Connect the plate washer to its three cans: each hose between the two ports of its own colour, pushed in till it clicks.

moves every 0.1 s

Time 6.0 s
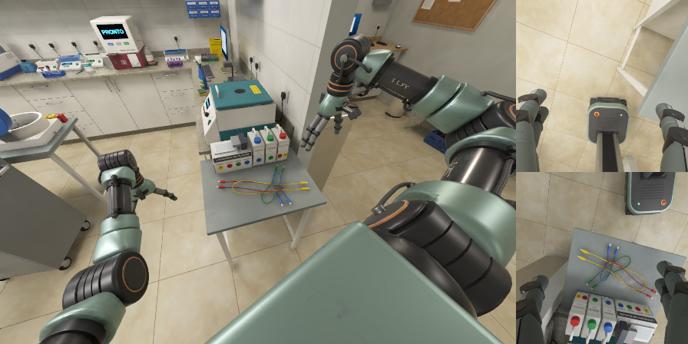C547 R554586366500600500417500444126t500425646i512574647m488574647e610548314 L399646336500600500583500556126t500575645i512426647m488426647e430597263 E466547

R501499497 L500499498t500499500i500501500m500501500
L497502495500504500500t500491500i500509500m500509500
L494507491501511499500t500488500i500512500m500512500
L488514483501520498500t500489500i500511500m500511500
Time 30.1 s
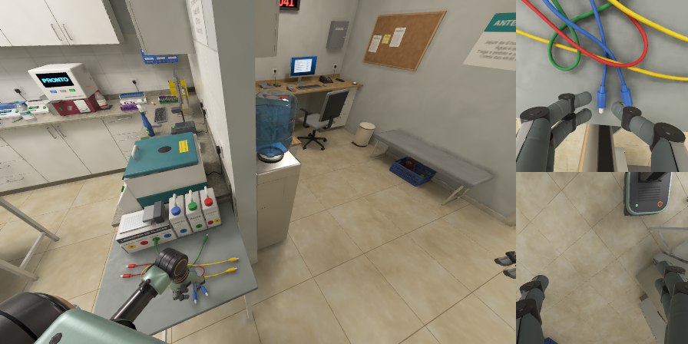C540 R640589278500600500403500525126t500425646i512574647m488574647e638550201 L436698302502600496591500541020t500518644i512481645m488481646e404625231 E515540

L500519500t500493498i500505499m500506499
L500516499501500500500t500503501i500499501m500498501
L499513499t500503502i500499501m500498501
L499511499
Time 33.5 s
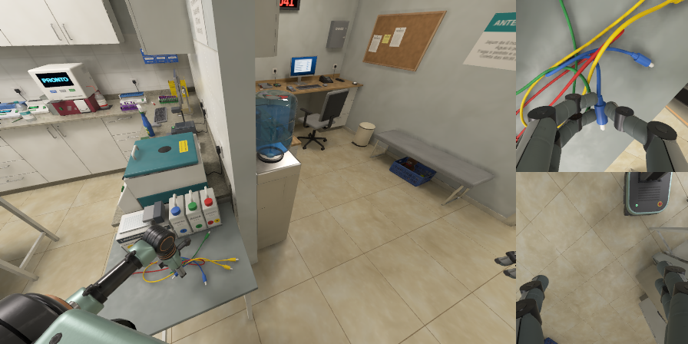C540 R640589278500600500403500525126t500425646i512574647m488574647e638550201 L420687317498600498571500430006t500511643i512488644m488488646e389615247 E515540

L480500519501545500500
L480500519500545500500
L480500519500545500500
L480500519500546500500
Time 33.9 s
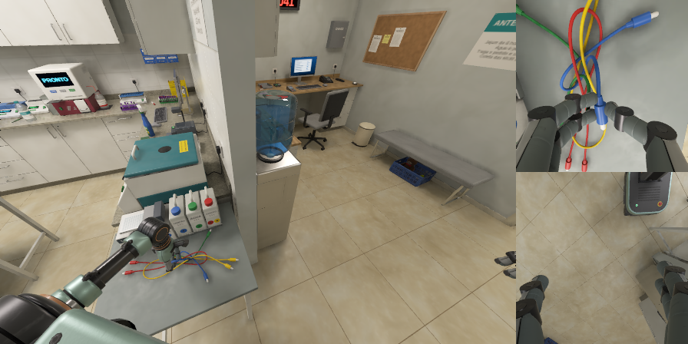C540 R640589278500600500403500525126t500425646i512574647m488574647e638550201 L412687326497600500513500401006t500511643i512488644m488488646e387613252 E515540

L480500518501544500500
L480499519501545500500
L480499519501545500500
L480499519501545500500
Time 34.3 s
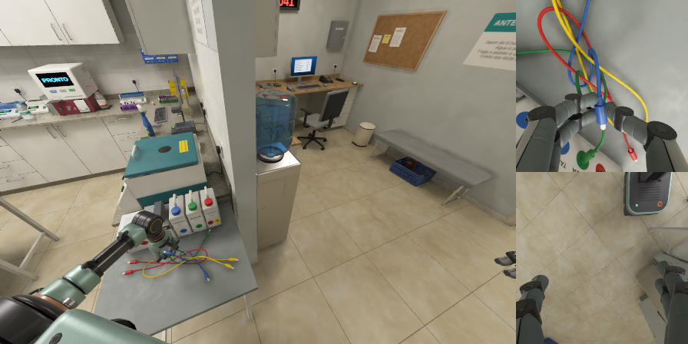C540 R640589278500600500403500525126t500425646i512574647m488574647e638550201 L403687334498600502450501413006t500511643i512487644m488488646e386611257 E515540

L480500518500544500500
L481501518500541500500
L484508517501532500500
L488515515501522501500
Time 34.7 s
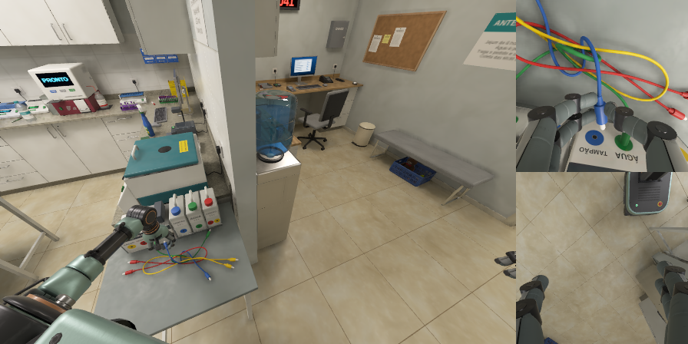C540 R640589278500600500403500525126t500425646i512574647m488574647e638550201 L396689342500600503412501453006t500510643i512487645m488487646e388612263 E515540

L493518512501511501500
L496515509500504500500
L498508504
L499502501
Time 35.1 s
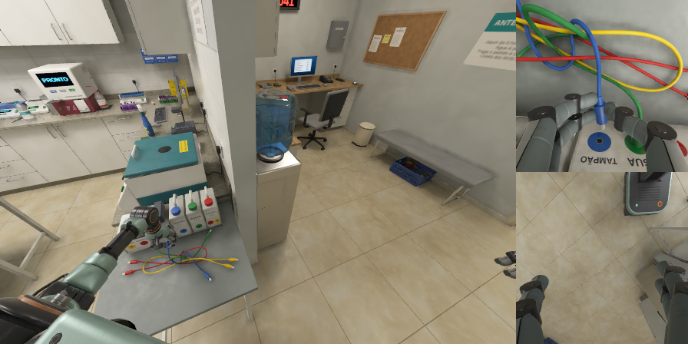C540 R640589278500600500403500525126t500425646i512574647m488574647e638550201 L394695346500600503407501463006t500510643i512487645m488487646e394615267 E515540

hold
hold
L498499501501504501500
L497499503502509501500
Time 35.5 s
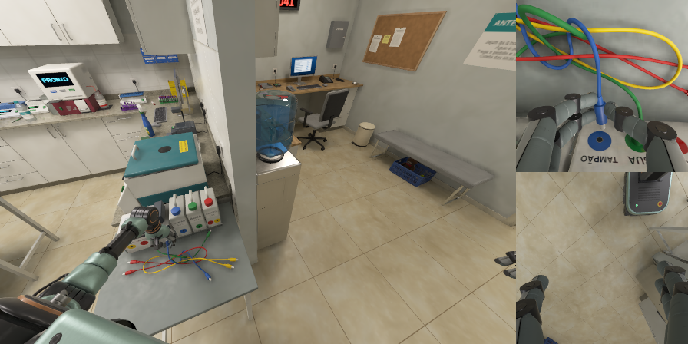C540 R640589278500600500403500525126t500425646i512574647m488574647e638550201 L393695347499600504406500467006t500510643i512487645m488487646e394616268 E515540

L497499505502510501500
L496499505502510501500
L497499506
L496499507501502500500
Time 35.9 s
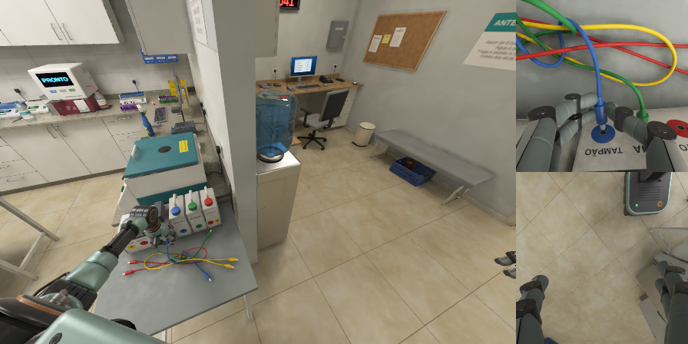C540 R640589278500600500403500525126t500425646i512574647m488574647e638550201 L392695350499600506403500477006t500510643i512487645m488487646e394615269 E515540

L497500507
L497500507
L497499507
L496498507
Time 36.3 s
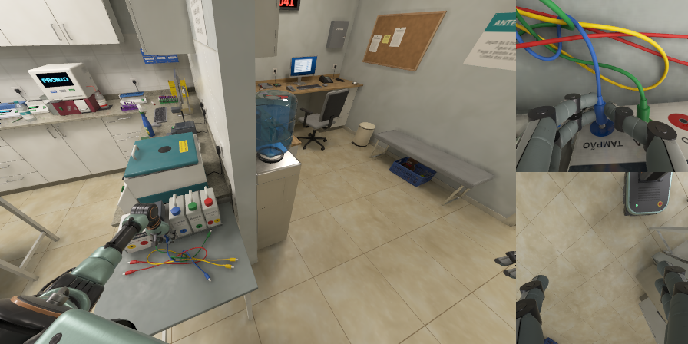C540 R640589278500600500403500525126t500425646i512574647m488574647e638550201 L390695352499600505403500477006t500510643i512487645m488487646e396616272 E515540

L497498507
hold
L498499504
hold
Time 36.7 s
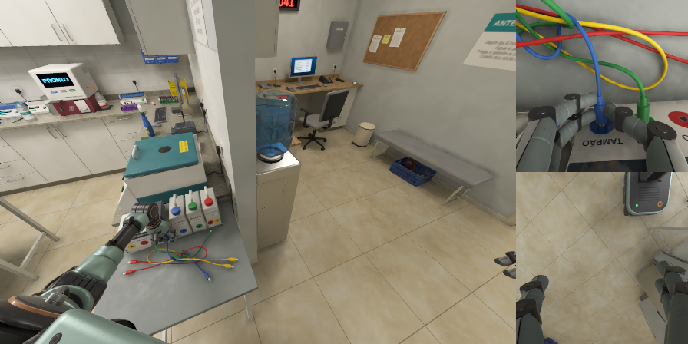C540 R640589278500600500403500525126t500425646i512574647m488574647e638550201 L390695353499600505403500477006t500510642i512487645m488487647e397616274 E515540

hold
L497498506
L496498508
L495498511
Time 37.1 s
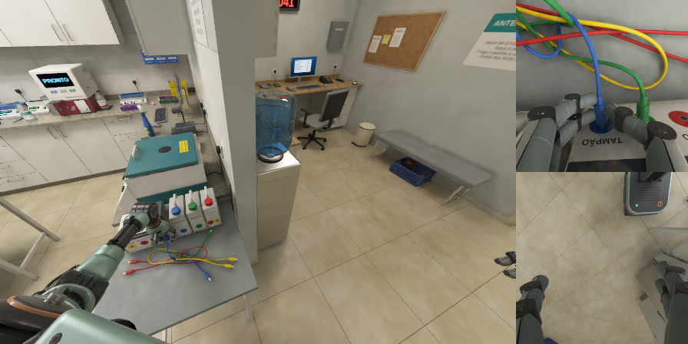C540 R640590278500600500403500525126t500425646i512574647m488574647e638550202 L390695354499600505403500477006t500510642i512487645m488487647e397616275 E515540

L495498512
L494498514
L493498516
L494499514
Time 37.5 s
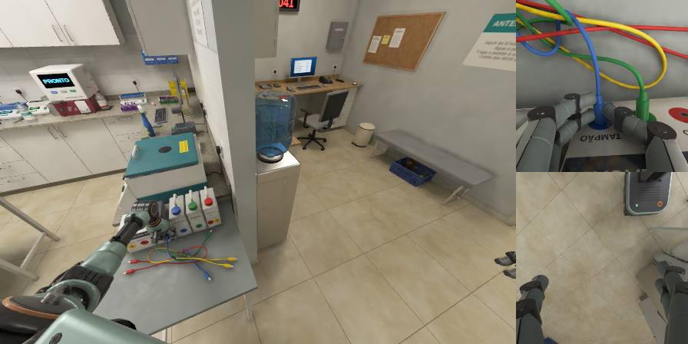C540 R640590278500600500403500525126t500425646i512574647m488574647e637550202 L389695356499600504403500477005t500509642i512486645m488486647e398616278 E515540

Lt500470480m500532482
L497498509
L498498504
L500498500
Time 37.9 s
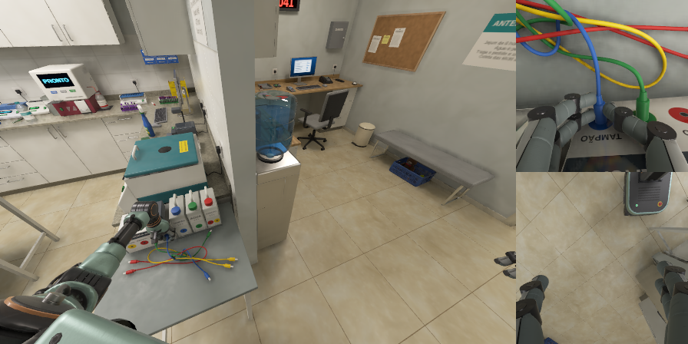C540 R640589278500600500403500525126t500425646i512574647m488574647e638550202 L389695355499600505403500477005t500509642i512486645m488486647e398616276 E515540

L501498497
L501498497
hold
hold
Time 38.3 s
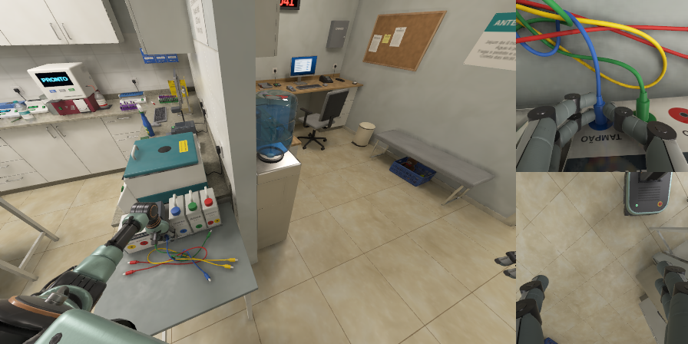C540 R640589278500600500403500525126t500425646i512574647m488574647e638550201 L390695353499600506403500477005t500509642i512487645m488486647e397615273 E515540

L500499499t500473482i500523488m500529484
Lt500486493i500512495m500516492
L500499499t500504501i500499500m500500498
Lt500511504i500494502m500494500
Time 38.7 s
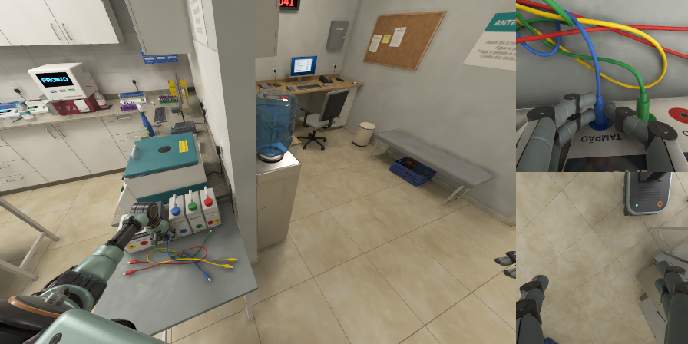C540 R640589278500600500403500525126t500425646i512574647m488574647e638550201 L390695354499600506403500477009t500511643i512485645m488485647e397616273 E515540

Lt500512504i500494502m500494500
L499499499t500512503i500494501m500494500
L499499499501500500500t500504501i500498500m500498500
hold
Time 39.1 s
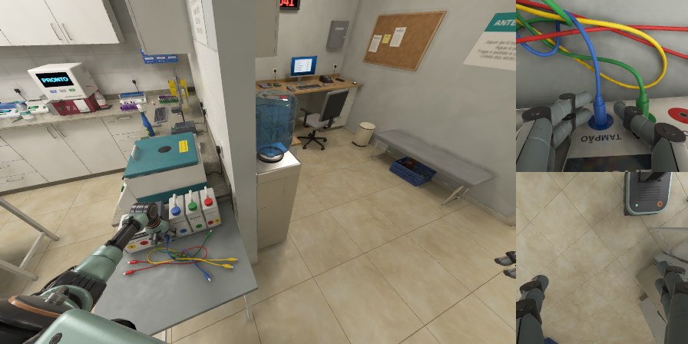C540 R640589278500600500403500525126t500425646i512574647m488574647e638550201 L390695354499600507403500477025t500523646i512480647m488480647e397615273 E515540

L501494496t500500499i500499500m500499500
L503486491
L507481490500501500500
L511481495500503500500i500499500
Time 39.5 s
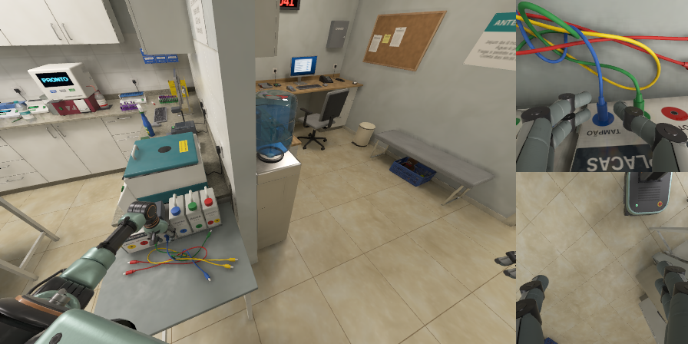C540 R640589278500600500403500525126t500425646i512574647m488574647e638550201 L392690351499600507402500478026t500523645i512479647m488479647e393614270 E515540

L522486503500507500500
L536493509500512500500
L548498513500516500500
L553499514500518500500
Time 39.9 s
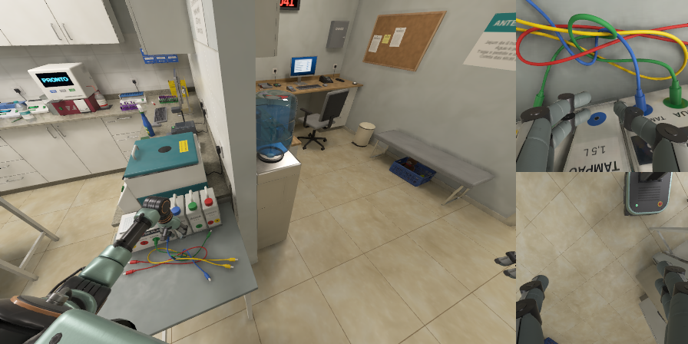C540 R640589278500600500403500525126t500425646i512574647m488574647e638550201 L408687355500600507400500497027t500523645i512479647m488479647e399618272 E515540

L555499513500518500500
L554499513501518500500
L549503512501517500500
L542509510501515500500
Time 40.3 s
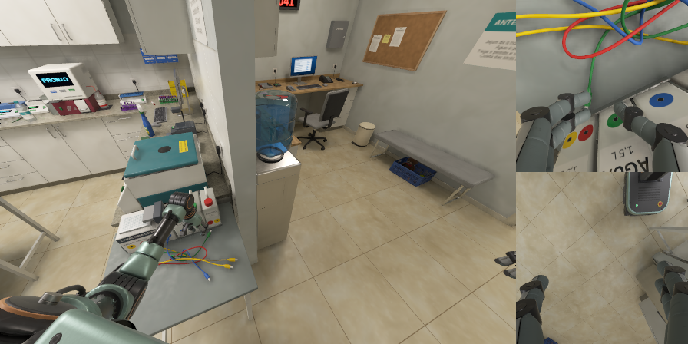C540 R640589278500600500403500525126t500425646i512574647m488574647e638550201 L430688361501600508403500522027t500523645i512479647m488479647e416625277 E515540

L529513509500510500500
L511514509500505500500
L501511507
L498505503
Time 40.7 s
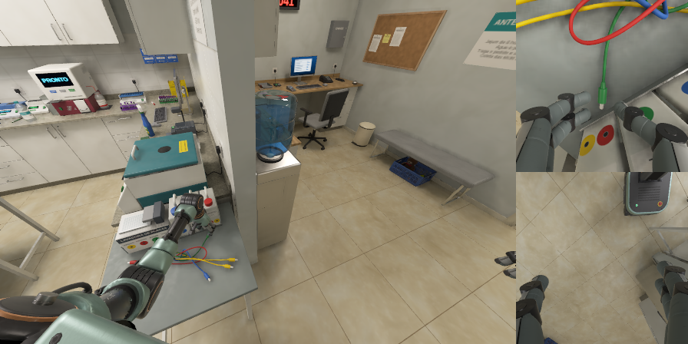C540 R640589278500600500403500525126t500425646i512574647m488574647e638550201 L435694364502600507404499529027t500523645i512479647m488479647e425626281 E515540

hold
hold
hold
L499507499501500500500t500499500i500502500m500502500
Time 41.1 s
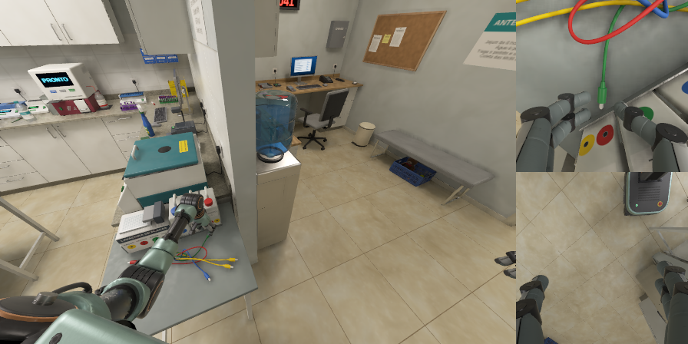C540 R640589278500600500403500525126t500425646i512574647m488574647e638550201 L435694365502600508404499529027t500523645i512479647m488479647e425626281 E515540

L499515499502501499500t500492498i500507498m500507498
L499519498t500498499i500503499m500502499
L498518498t500490497i500508498m500508498
L499515499t500502501i500498501m500498501
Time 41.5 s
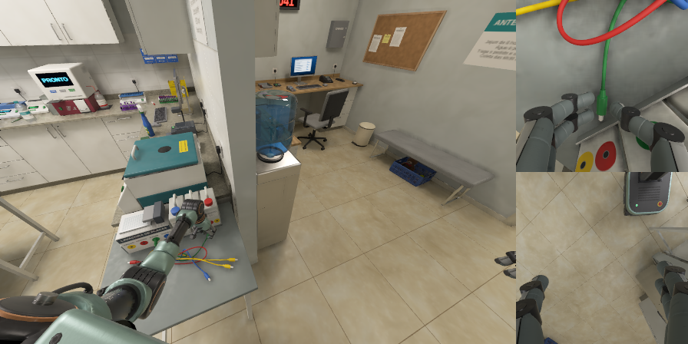C540 R640589278500600500403500525126t500425646i512574647m488574647e638550201 L435702364503600509405500530015t500516643i512484645m488484645e426626281 E515540

L499512499
L499510499t500505502
L499508499
L500504499
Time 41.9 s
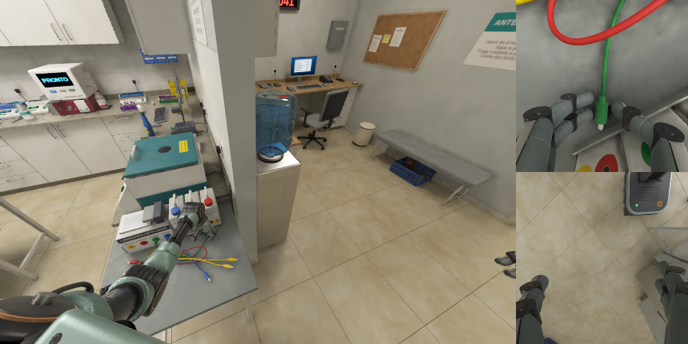C540 R640589278500600500403500525126t500425646i512574647m488574647e638550201 L435705365503600509405500530021t500520645i512482646m488481646e427626282 E515540

hold
Li500498501
Li500497501
L498503499
L498505499i500496502
L499507499t500497501i500501502m500504501
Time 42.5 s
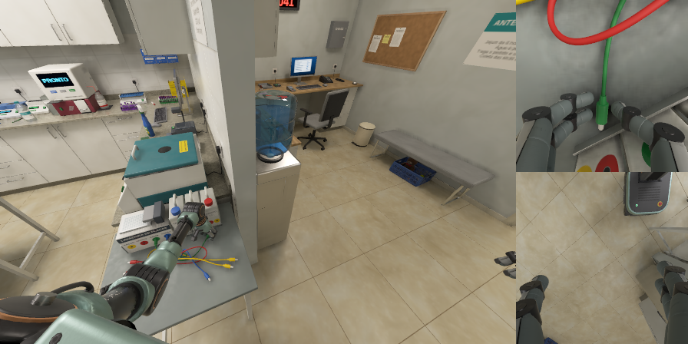C540 R640589278500600500403500525126t500425646i512574647m488574647e638550201 L435706365503600509405500530021t500520645i512482645m488481646e428626283 E515540

Lm500504500
Lt500496500i500502501m500505500
L498508499t500494500i500503501m500506500
Li500504501m500505500
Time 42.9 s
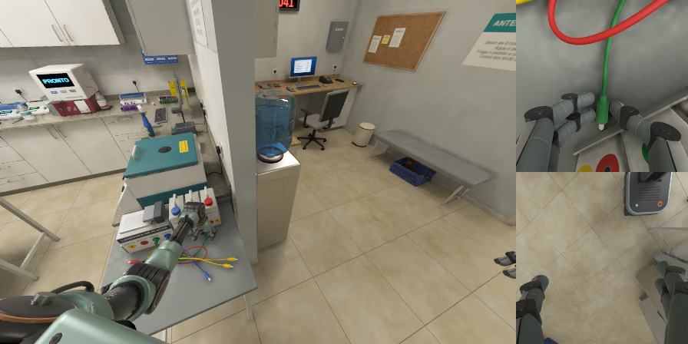C540 R640590278500600500403500525126t500425646i512574647m488574647e637550202 L435706366503600509405500530015t500517646i512483646m488486647e428626284 E515540

Lt500495500m500505500
Lt500501500m500501500
Li500504500m500500499
Lt500501500
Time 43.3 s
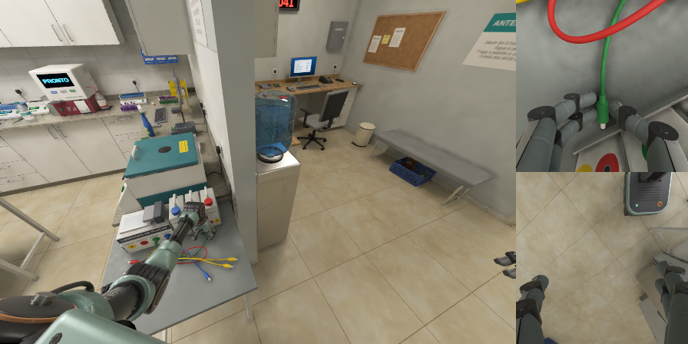C540 R640590278500600500403500525126t500425646i512574647m488574647e637550202 L435705366503600509405500530013t500516646i512486646m488487647e428626284 E515540

Li500504501
hold
Li500503501
Li500503501
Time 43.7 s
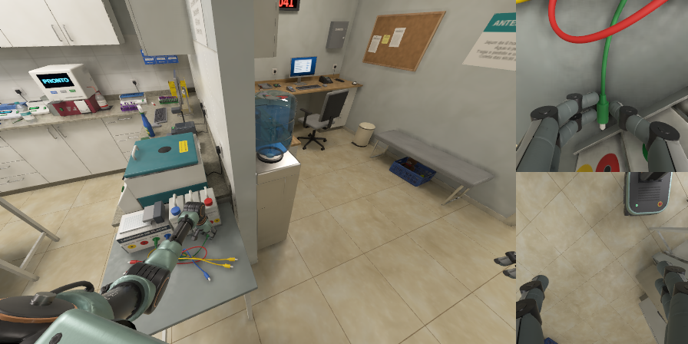C540 R640590278500600500403500525126t500425646i512574647m488574647e637550202 L435705366503600509405500530012t500517646i512488646m488487647e428626284 E515540

Li500504501
hold
Li500504501
Lt500493497i500504499m500505498
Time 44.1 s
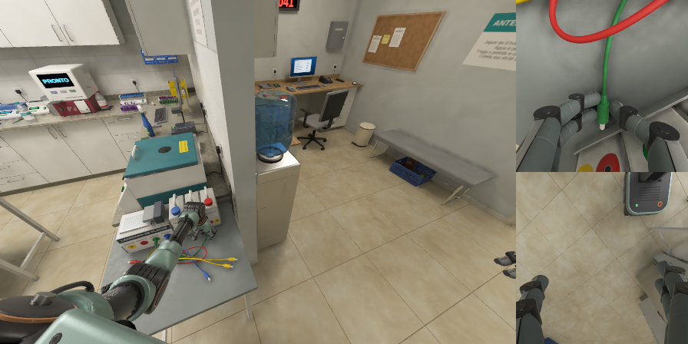C540 R640590278500600500403500525126t500425646i512574647m488574647e637550202 L435705366503600509405500530011t500517646i512490646m488487647e428626284 E515540

Lt500477489i500515493m500517492
Lt500465479i500525486m500527486
Lt500463475i500527484m500530483
L498505496m500529484
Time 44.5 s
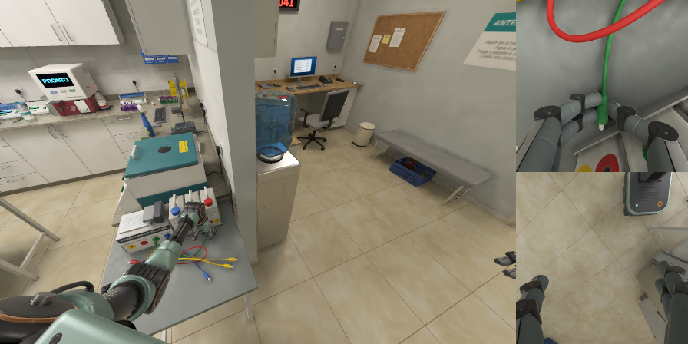C540 R640590278500600500403500525126t500425646i512574647m488574647e637550201 L435706366503600509405500530006t500513644i512492645m488489646e428626284 E515540

L500495492t500465476
L501483488
L498465493500495500500t500467479i500525486m500527485
L494455498499487500500t500472483i500521489m500523488
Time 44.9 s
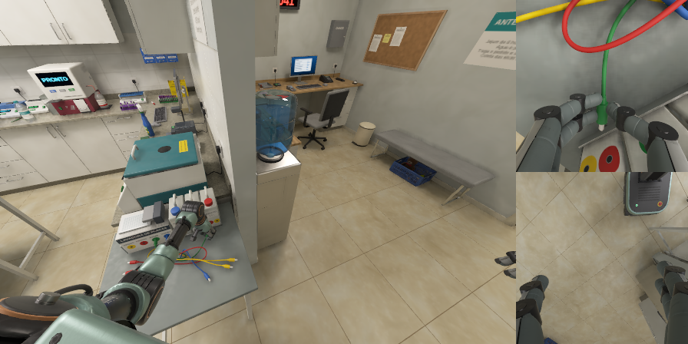C540 R640589278500600500403500525126t500425646i512574647m488574647e638550200 L435698362502600509404500527005t500513644i512492645m488489646e425627278 E515540

L492462496497478500500m500524488
L491475491496471500500t500469480i500524487m500526486
L491489487495468500500t500466477i500527484m500529484
L491497487495469499500
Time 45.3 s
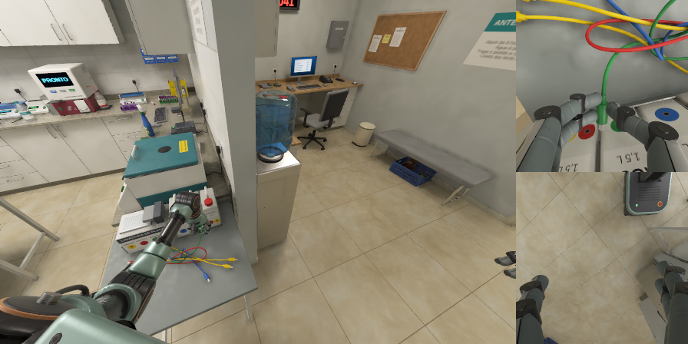C540 R640589278500600500403500525126t500425646i512574647m488574647e638550201 L432687359499600505401500489005t500513644i512492645m488489646e420627278 E515540

L491508492497475499500
L493516499498484499500t500466477
L495517504499492500500t500468479i500525486m500527485
L496514508t500472484i500521489m500523488
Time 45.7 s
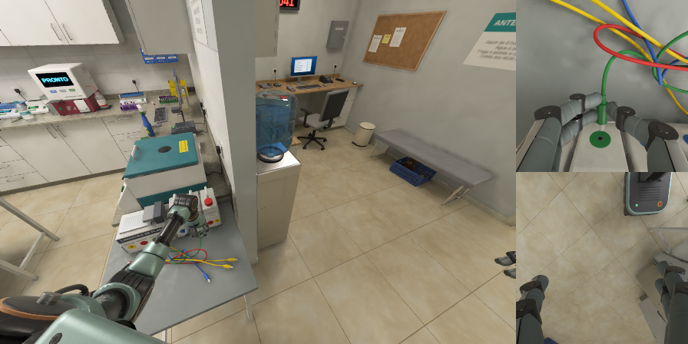C540 R640589278500600500403500525126t500425646i512574647m488574647e638550201 L429692358500600501407500463005t500513644i512492645m488489646e420626279 E515540

L497509505500500500500t500475486i500519490m500521490
hold
hold
L499499499
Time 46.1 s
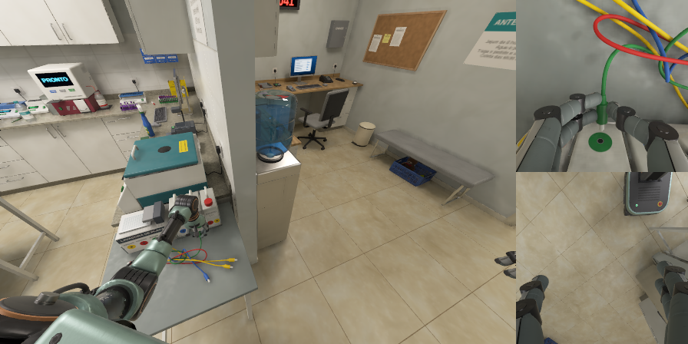C540 R640589278500600500403500525126t500425646i512574647m488574647e638550201 L428695359500600501407500463006t500513644i512492645m488488646e421626280 E515540

L499499500
L497500505500501500500
L496501509500502500500
L495501510
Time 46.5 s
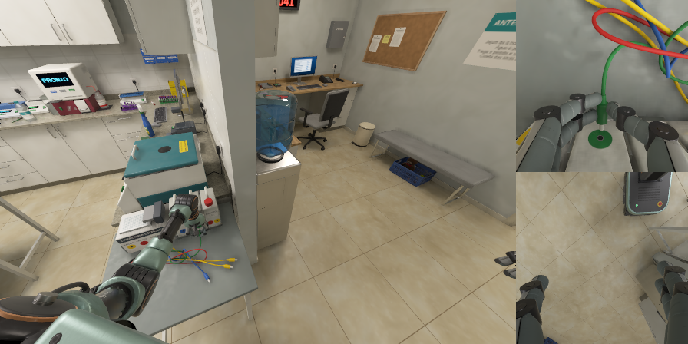C540 R640589278500600500403500525126t500425646i512574647m488574647e638550201 L428695362500600501406500465006t500513644i512492645m488488646e422625283 E515540

L496500509
L496499507
L496499507
L496499507
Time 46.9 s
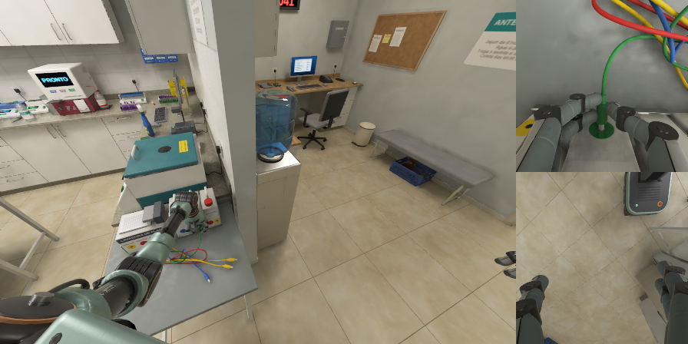C540 R640589278500600500403500525126t500425646i512574647m488574647e638550201 L426695365500600501406500465006t500513644i512492645m488488646e423623286 E515540

L496498508
L496499507t500472484i500522489m500524488
Lt500469480i500525486m500527485
Lt500466477i500527484m500530483
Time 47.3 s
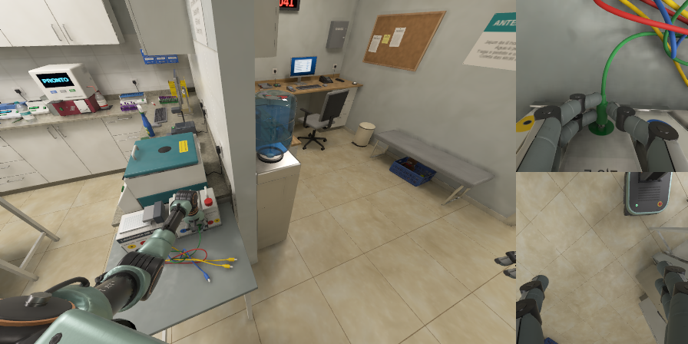C540 R640589278500600500403500525126t500425646i512574647m488574647e637550201 L425696367500600500406500465005t500513644i512492645m488488646e423622289 E515540

hold
hold
hold
L498499501t500470481i500523487m500526486
L499499499500500500500t500485493i500510495m500512494
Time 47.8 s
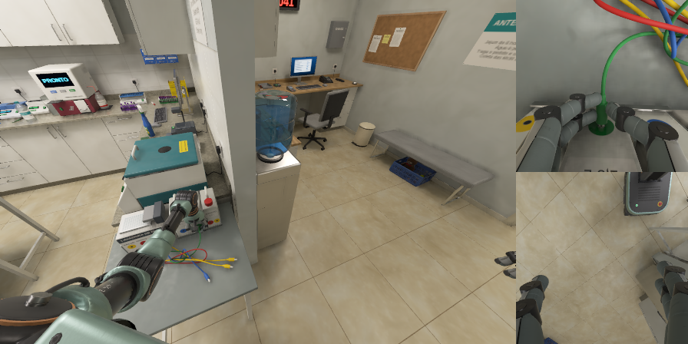C540 R640589278500600500403500525126t500425646i512574647m488574647e638550201 L425695367500600501406500465005t500512643i512492645m488488646e423622289 E515540

Lt500502500i500494500m500498499
Lt500507502i500490501m500493500
Lt500508502i500489501m500493500
Lt500508502m500494501
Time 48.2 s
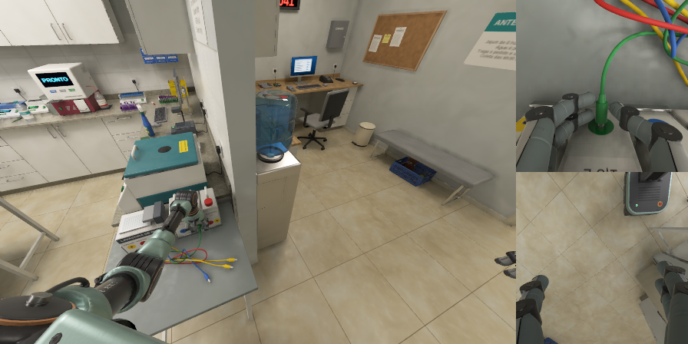C540 R640589278500600500403500525126t500425646i512574647m488574647e638550201 L426695366500600500406500465020t500519645i512482646m488482646e424622288 E515540

L500499496t500503501i500497501m500498501
L501499493
L502500492500499500500t500499500i500501500
L501500492m500501500
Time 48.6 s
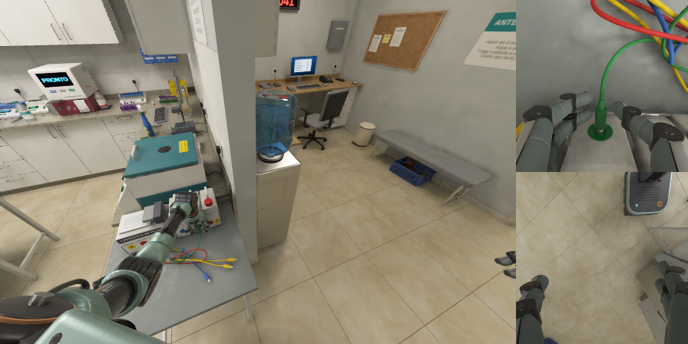C540 R640589278500600500403500525126t500425646i512574647m488574647e638550201 L426696364499600500407500464023t500521646i512481647m488481647e423623286 E515540

hold
hold
hold
L500500499502499500500
L500501498505499501500
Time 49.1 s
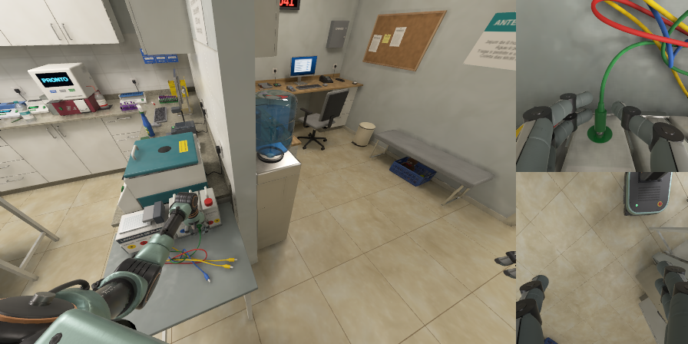C540 R640589278500600500403500525126t500425646i512574647m488574647e638550201 L426696364499600501407500464022t500520646i512481647m488481647e422624284 E515540

L500502498506500502500
L500501498506500502500
L500500499504500501500
hold
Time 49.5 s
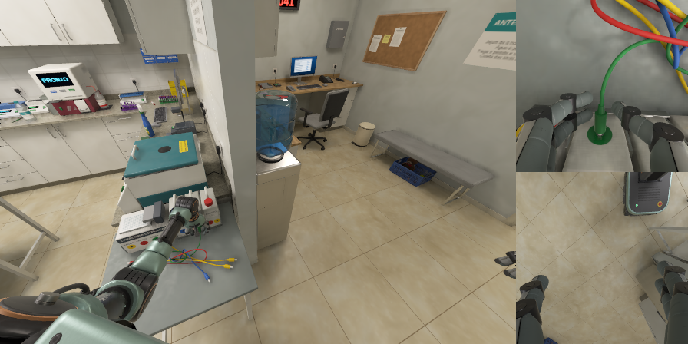C540 R640589278500600500403500525126t500425646i512574647m488574647e638550201 L427696363497600509407500464022t500520646i512481647m488481647e421626280 E515540

hold
Lt500496500i500504500m500504500
Lt500495500i500505500m500505500
Lt500495500i500505500m500505500
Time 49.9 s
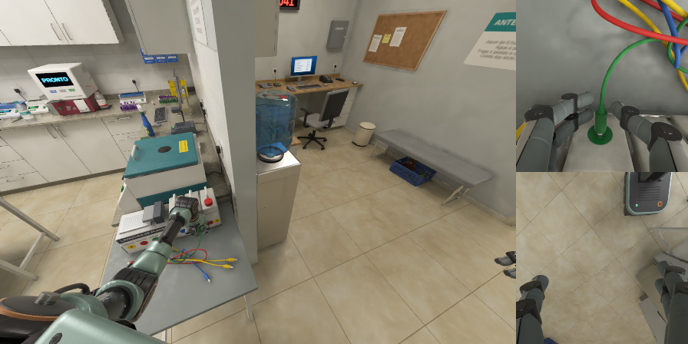C540 R640589278500600500403500525126t500425646i512574647m488574647e638550201 L427696363497600509407500464017t500518646i512483647m488484647e421626280 E515540

Lt500495500i500505500m500505500
Lt500495500i500505500m500505500
Lt500495500i500505500m500501500
Lt500497500i500505500
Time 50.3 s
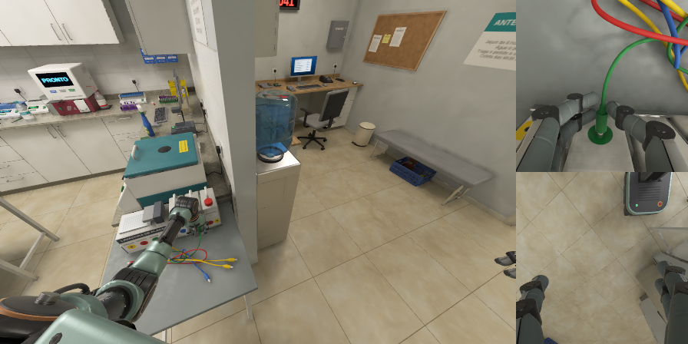C540 R640589278500600500403500525126t500425646i512574647m488574647e638550201 L427696364497600509407500464008t500513646i512489647m488486647e421626280 E515540

Lt500500499i500505500
Li500505500
Li500506499
Li500506500
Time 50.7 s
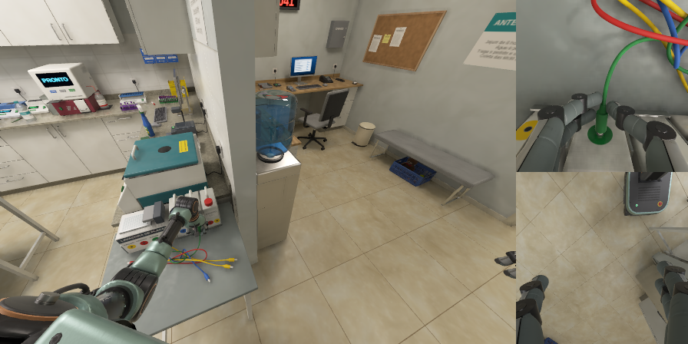C540 R640589278500600500403500525126t500425646i512574647m488574647e638550201 L427696364497600509407500464007t500514645i512493647m488486647e421626280 E515540

Li500506499
Lt500499500i500506499
Lt500485494i500512494m500513495
Lt500471483i500522486m500524488
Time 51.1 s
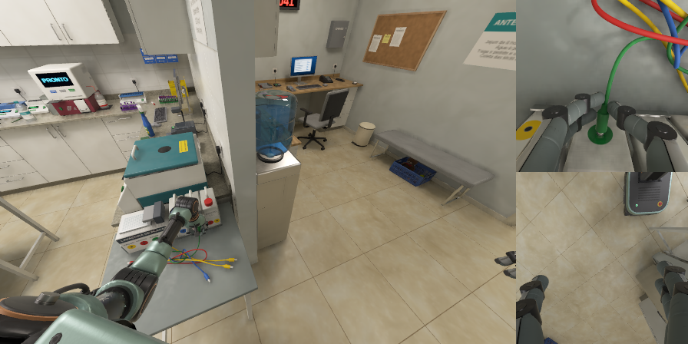C540 R640589278500600500403500525126t500425646i512574647m488574647e638550201 L427696364497600509407500463005t500514646i512496647m488488647e421626280 E515540

Lt500461473i500531479m500531482
hold
L499498500495500498500i500529481
L498496501491500496500t500464475
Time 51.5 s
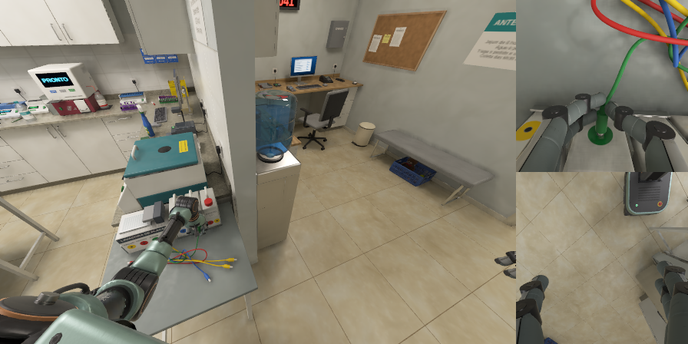C540 R640589278500600500403500525126t500425646i512574647m488574647e638550201 L427696364498600506407500464001t500511644i512497646m488489646e422625281 E515540

L498496503493500497500m500530483
L497498505497500499500
L496498507
L495498509
